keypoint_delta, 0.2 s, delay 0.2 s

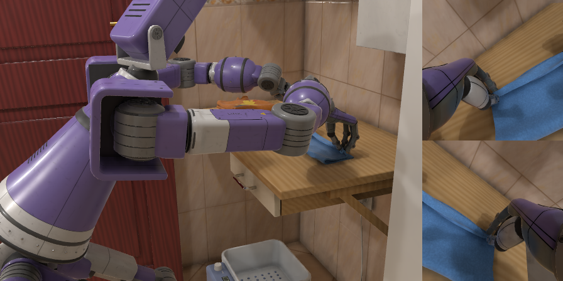R 360 453 1198, 10 99 3, 94 -11 33, 0, tips 16 43 122, 22 58 125, 4 56 125, -12 52 122. L 294 453 1385, 10 99 4, -94 10 -33, 0, tips 17 -44 123, 22 -59 126, 4 -56 125, -12 -50 122. Base. Camera 1268, -2 33 94, 100 5 0

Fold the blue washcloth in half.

R488494494502500503502499503t501516493i498488495m500495497r500500500 L487493496506500499505499499t500484493i498516494m500506497r500500500 B500500500
